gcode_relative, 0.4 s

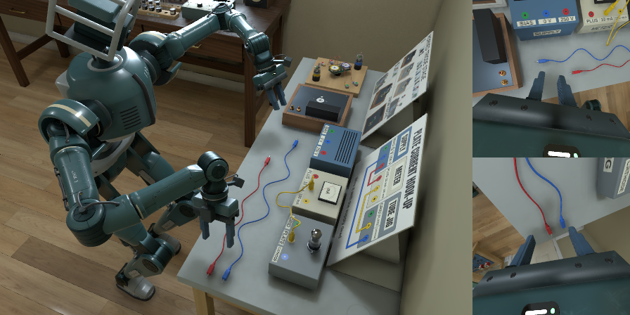R 502 -265 89, 15 -29 -95, 98 -10 19, 66. L 493 257 162, 46 -19 -87, -37 -93 1, 26. Base. Camera 797 -803 964, -29 66 -69, 92 39 -2

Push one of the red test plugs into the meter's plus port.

T1 G91 G1 X-1.7 Y-16.7 Z-44.9 A-6.0 B0.8 C2.4 S66.0
T2 G91 G1 X-3.5 Y4.3 Z0.1 A0.6 B0.7 C0.5 S25.7
